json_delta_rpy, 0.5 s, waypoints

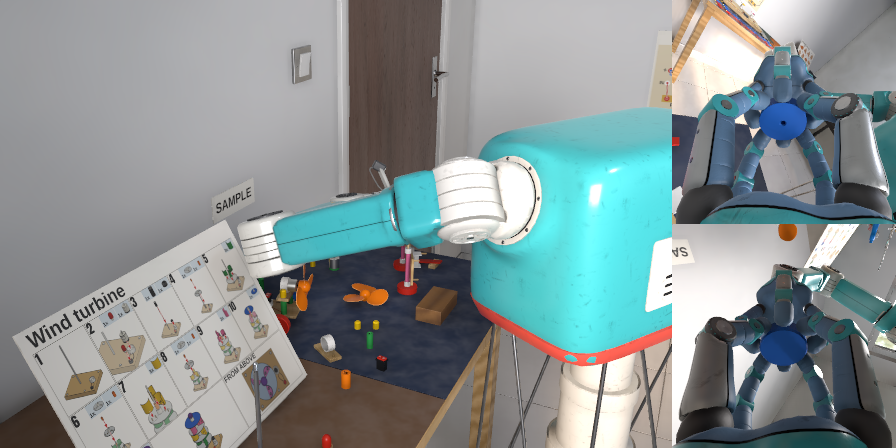R 438 5 206, 1 100 2, -70 -1 71, 36, tips 0 -25 123, 24 0 123, 0 25 123, -25 0 123. L 438 14 207, 0 -100 -1, -1 -1 100, 38, tips 0 25 123, 26 0 123, 0 -26 123, -25 0 123. Base. Camera -645 873 689, 81 -46 -37, -50 -87 -1

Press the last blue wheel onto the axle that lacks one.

{"right": {"position": {"x": 0.1, "y": -0.1, "z": 0.1}, "grip": 0.16, "thumb": {"thumb_x": 0.0, "thumb_y": 33.1, "thumb_z": -21.3}, "index": {"index_x": -42.3, "index_y": 0.0, "index_z": -33.3}, "middle": {"middle_x": 0.0, "middle_y": -42.3, "middle_z": -33.3}, "ring": {"ring_x": 43.1, "ring_y": 0.0, "ring_z": -32.8}}, "left": {"position": {"x": 0.1, "y": 7.8, "z": -0.7}, "grip": 0.38, "thumb": {"thumb_x": 0.0, "thumb_y": 5.3, "thumb_z": 0.1}, "index": {"index_x": 5.2, "index_y": 0.0, "index_z": 0.0}, "middle": {"middle_x": 0.0, "middle_y": -4.3, "middle_z": 0.0}, "ring": {"ring_x": -5.3, "ring_y": 0.0, "ring_z": 0.1}}, "base": {"forward": 0.1, "left": 0.0, "turn_left": 0.0}}
